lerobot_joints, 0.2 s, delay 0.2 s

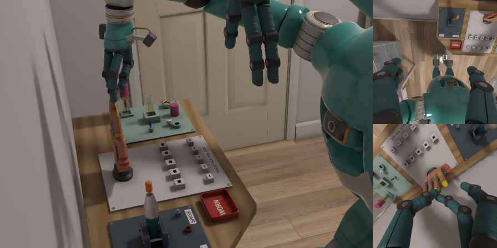R joints 129 67 -73 83 102 -102 -9, 577 -217 1032, 10 0 -100, 56 83 5, 19, tips 0 -3 143, 12 58 147, -12 8 145. L joints 163 64 -86 85 -48 114 -26, 417 139 1208, 0 0 -100, 0 -100 0, 126, tips 0 75 145, 12 -74 147, -12 -74 147. Torso joints 366. Base. Camera 668 794 1484, -20 -85 -49, -97 25 -5
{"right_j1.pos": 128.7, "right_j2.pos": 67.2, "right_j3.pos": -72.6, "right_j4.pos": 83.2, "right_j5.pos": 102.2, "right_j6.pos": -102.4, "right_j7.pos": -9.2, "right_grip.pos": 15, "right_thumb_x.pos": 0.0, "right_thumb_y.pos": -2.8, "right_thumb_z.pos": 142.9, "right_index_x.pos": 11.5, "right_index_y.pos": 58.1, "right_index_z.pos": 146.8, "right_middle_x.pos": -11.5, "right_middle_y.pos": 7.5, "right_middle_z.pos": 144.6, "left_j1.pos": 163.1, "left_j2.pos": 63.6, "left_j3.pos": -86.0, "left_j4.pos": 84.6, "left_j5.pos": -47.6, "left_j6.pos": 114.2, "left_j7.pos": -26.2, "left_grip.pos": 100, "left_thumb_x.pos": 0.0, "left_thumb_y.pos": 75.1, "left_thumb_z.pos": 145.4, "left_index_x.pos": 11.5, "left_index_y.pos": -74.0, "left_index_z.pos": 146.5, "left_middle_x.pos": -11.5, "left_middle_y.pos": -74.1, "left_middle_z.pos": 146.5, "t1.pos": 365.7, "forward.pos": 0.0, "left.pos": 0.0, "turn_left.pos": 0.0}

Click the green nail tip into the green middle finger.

{"right_j1.pos": 128.0, "right_j2.pos": 67.5, "right_j3.pos": -72.6, "right_j4.pos": 84.1, "right_j5.pos": 101.9, "right_j6.pos": -101.6, "right_j7.pos": -8.8, "right_grip.pos": 3, "right_thumb_x.pos": 0.0, "right_thumb_y.pos": 0.6, "right_thumb_z.pos": 141.4, "right_index_x.pos": 11.5, "right_index_y.pos": 58.6, "right_index_z.pos": 146.6, "right_middle_x.pos": -11.5, "right_middle_y.pos": 3.3, "right_middle_z.pos": 142.7, "left_j1.pos": 163.1, "left_j2.pos": 63.6, "left_j3.pos": -86.0, "left_j4.pos": 84.6, "left_j5.pos": -47.6, "left_j6.pos": 114.2, "left_j7.pos": -26.2, "left_grip.pos": 100, "left_thumb_x.pos": 0.0, "left_thumb_y.pos": 75.1, "left_thumb_z.pos": 145.4, "left_index_x.pos": 11.5, "left_index_y.pos": -74.1, "left_index_z.pos": 146.5, "left_middle_x.pos": -11.5, "left_middle_y.pos": -74.1, "left_middle_z.pos": 146.5, "t1.pos": 365.8, "forward.pos": 0.0, "left.pos": 0.0, "turn_left.pos": 0.0}
